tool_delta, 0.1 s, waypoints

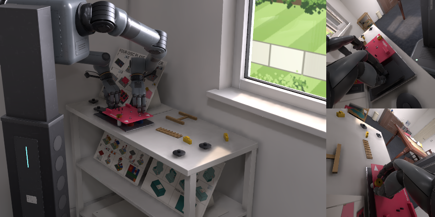R -103 785 2151, -1 100 2, 8 2 -100, 28, tips 17 24 124, 25 69 124, 6 69 124, -13 40 66. L -260 802 2237, 0 100 0, -63 0 77, 9, tips 17 -33 123, 24 -57 125, 6 -58 125, -14 -43 56. Base. Camera 849, 0 34 94, 100 0 0

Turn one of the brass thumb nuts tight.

R502500499498501467499t500502500i500499500m500500500r500500499 L500501504500500500491t502482493i499511496m500506498r500501500 B500500500
